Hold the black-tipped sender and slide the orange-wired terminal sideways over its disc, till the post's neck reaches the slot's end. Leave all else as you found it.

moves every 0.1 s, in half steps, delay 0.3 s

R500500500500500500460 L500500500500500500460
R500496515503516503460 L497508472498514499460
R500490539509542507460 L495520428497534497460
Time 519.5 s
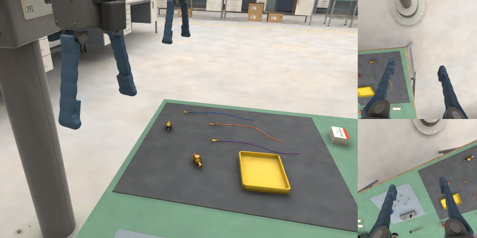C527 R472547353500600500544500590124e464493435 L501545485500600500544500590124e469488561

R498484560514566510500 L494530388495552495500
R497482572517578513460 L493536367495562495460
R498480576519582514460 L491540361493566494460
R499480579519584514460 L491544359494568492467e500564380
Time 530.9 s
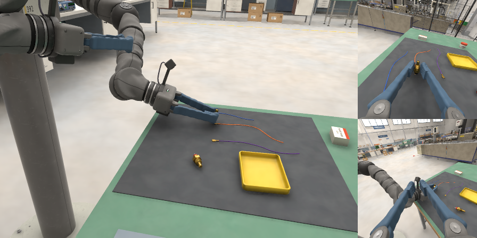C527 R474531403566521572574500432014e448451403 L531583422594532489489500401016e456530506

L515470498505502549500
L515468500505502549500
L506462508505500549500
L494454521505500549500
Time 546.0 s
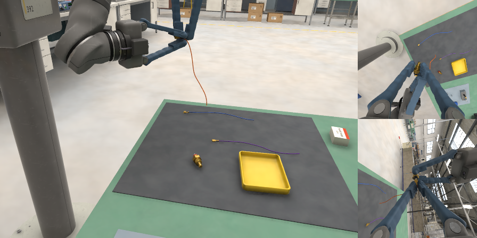C527 R506533430582500557500400500002e457467443 L506534438496600496573501431016e462486507

hold
hold
hold
hold
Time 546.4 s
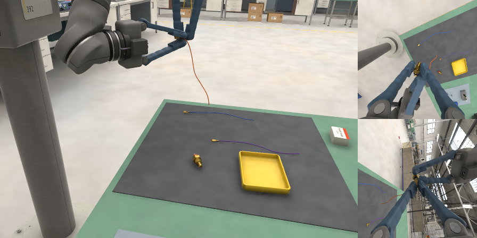C527 R506533430582499557499400500002e457467443 L506534438496600496572501431016e462486507

hold
hold
hold
R493502509 L504500495
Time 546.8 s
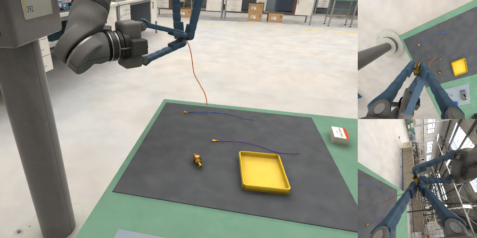C527 R506533430582499557499400500002e457467443 L506534438496600496572501431016e462486507

L506500493
R491502510 L507500491
L508500492
R490502512499496502500
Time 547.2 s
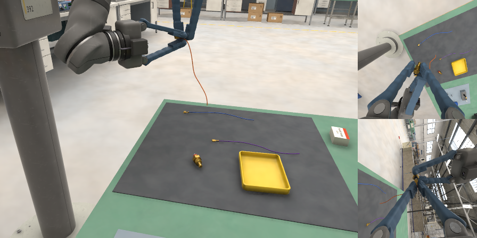C527 R506533430582499557499400500002e457467443 L506534438496600496572501431016e462486507

R493502511 L506500493
L506500493
hold
hold
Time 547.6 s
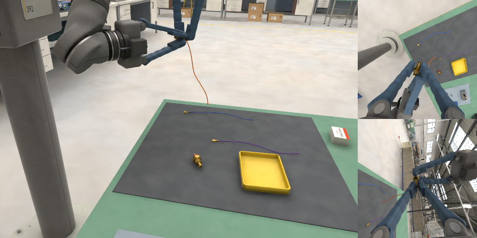C527 R505533430583499556499400500002e457466443 L506534437495600496572501431017e461486505

hold
hold
hold
R493504509 L501500498
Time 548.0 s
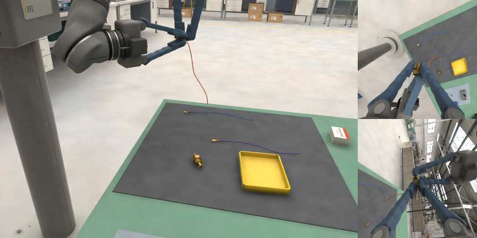C527 R505533430583500556500400500002e457466444 L507534437495600496572501431017e461486505

R496504507 L498500499
R499502504 L498500501
R502502499 L496500501
R505502495e501496488
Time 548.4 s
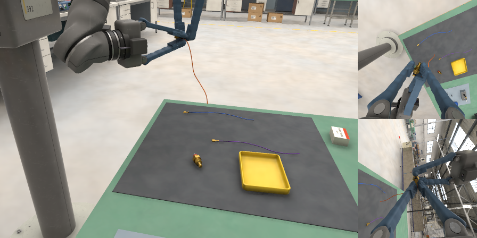C527 R505533430582500557500400500002e457466443 L506534437496600496572501431017e461486506

R508500494e502496486
L498498499
hold
hold
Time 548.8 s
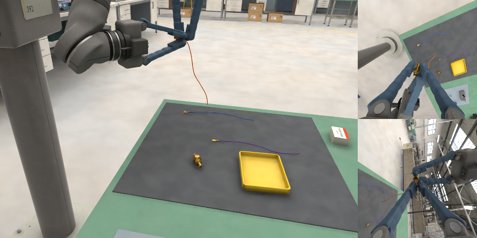C527 R505533430581500558500400500002e457466442 L506534438496600496573500432016e462486507

hold
R500500500
R497500503500502500524e500502506
Re500502506
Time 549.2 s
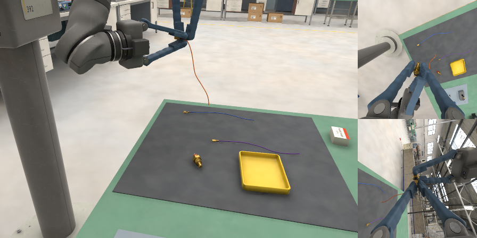C527 R506533430581500558500400500002e457466441 L506534437496600496574500433016e462486507

R497500503500500500500
hold
hold
hold
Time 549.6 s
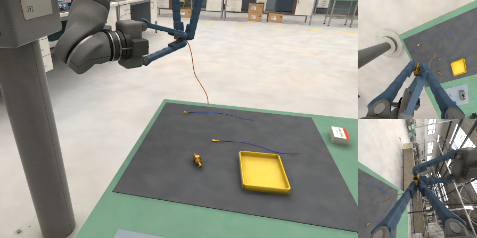C527 R506533430582500558500400500002e457466442 L506534438496600496573500432016e462486508

R497500497e501502498
R478498482e502492471
R460498466e502480438
R459498468499500502500e501478436
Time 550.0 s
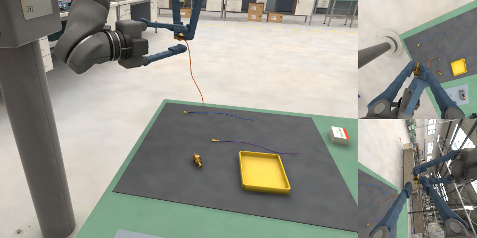C527 R505533430582500558500400500030e457465442 L506534437496600496573500432016e462486507

R474498480e499484458
Re498492483
hold
hold
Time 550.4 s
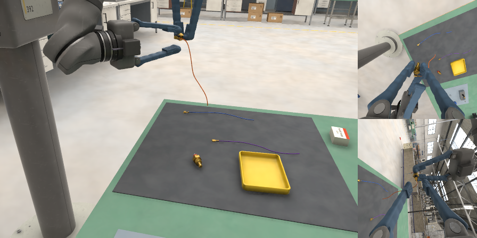C527 R500533426582501558501400500030e457463433 L506534437496600496573500432016e462486508

hold
hold
hold
R482498466501500498500
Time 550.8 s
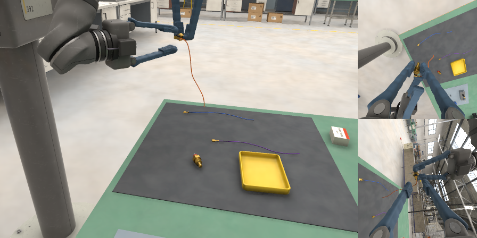C527 R499533425582501558501400500030e457462433 L506534438496600496573500432016e462486507

R463494430 L501502498500496500500
R449492399e472458324 L504508487500474494500
R445490391e455456317 L507518475500448485500
R451490406e451466347 L511530468500428479500
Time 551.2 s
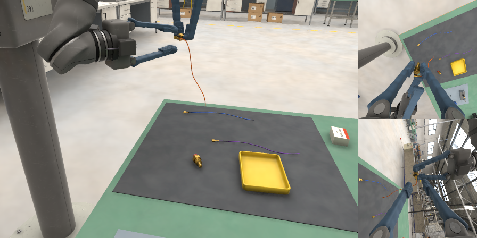C527 R498532423582501558501400500030e456460425 L506534438496600496573500432016e462486508

R461494423 L512542464498420477500
R475496454 L512558464498420479500
R488498476 L508574465495426482500
L494596469495444486500
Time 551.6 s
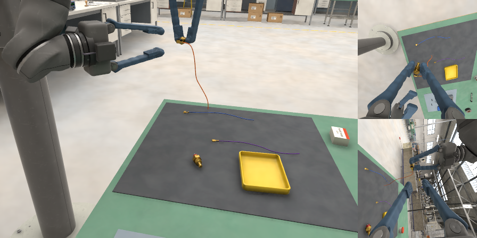C527 R491531408582500558500400500030e451455403 L507537435503600496587495450016e462486508

L480614474
L468628479499486496500e504558499
L464634480e503564497
L459634474e495568488
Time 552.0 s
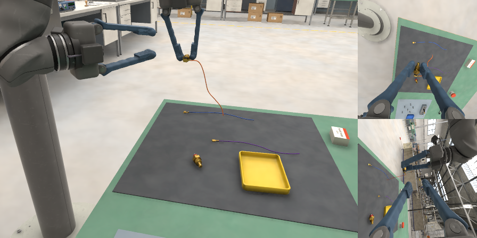C527 R488530402581500558500400500030e448454396 L508548429515599498598485490016e461489505

L459630468e487570478
L463612469
L472588474
L484562483
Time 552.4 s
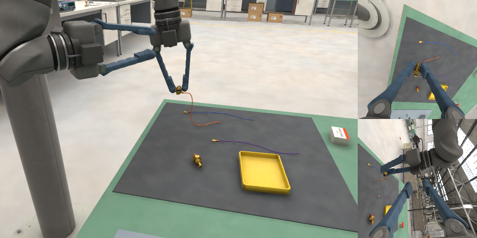C527 R488530402581500558500400500030e448454396 L503569425517599499598483496016e461499503

L490544491
L495530496
L498518499
L500510500
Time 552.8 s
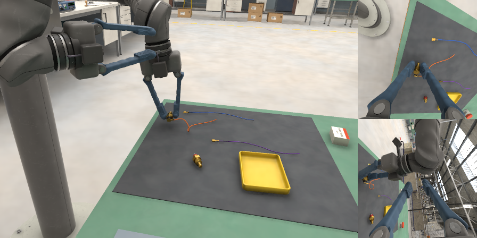C527 R488530402582500558500400500030e448454396 L498585421517599499598483496016e458508499

hold
hold
hold
L500500500500500500510
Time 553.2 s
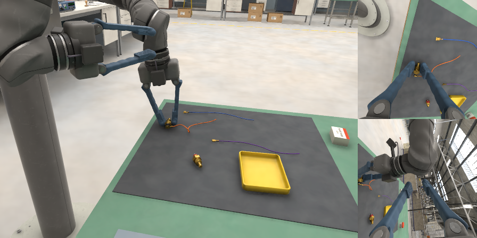C527 R488530402581500558500400500030e448454396 L497589420517598499598483496016e458511498

hold
L500500500500500500504
hold
L500500500500500500506
hold
L498500499500500500505
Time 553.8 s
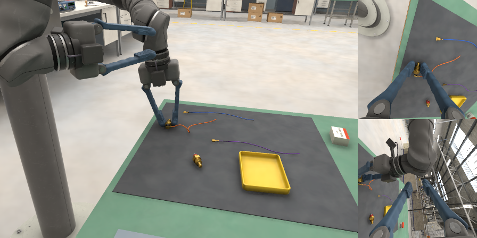C527 R488530402581500558500400500030e448454396 L497589420517598499598483496023e458511498

hold
L500496500
L500494500
L500484500
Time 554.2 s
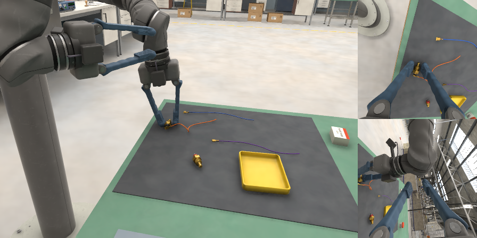C527 R488530402581500558500400500030e448454396 L497589420517598499598483496027e458511498

L500458500
L500430500
L500400500
L500384500
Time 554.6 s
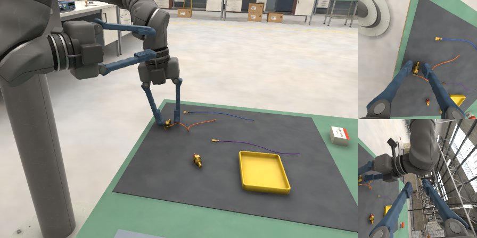C527 R488530402581500558500400500030e448454396 L497588420517598499598483496029e458510499

L500396500e503434505
L500422500
L500456500
hold
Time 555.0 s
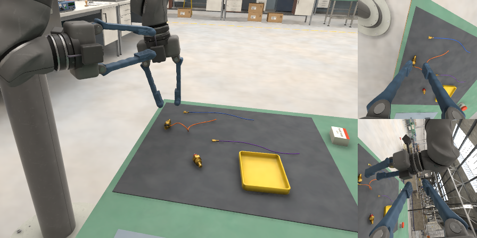C527 R488530402581500558500400500030e448454396 L497572420518598499598482496029e459503500

hold
hold
hold
hold
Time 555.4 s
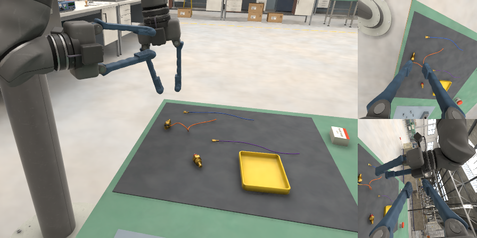C527 R488530402581500558500400500030e448454396 L497564420517598499598483496029e459496500

hold
hold
hold
hold
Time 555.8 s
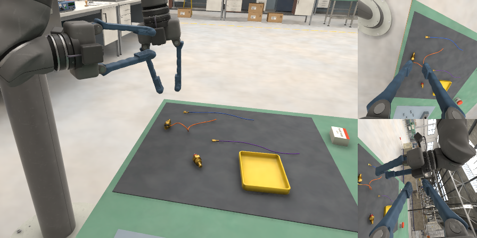C527 R488530402581500558500400500030e448454396 L497564420517598499598483496029e459496500

hold
hold
hold
hold
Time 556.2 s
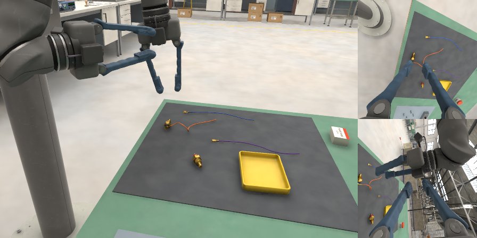C527 R488530402581500558500400500030e448454396 L497564420517598499598483496029e459496500

done
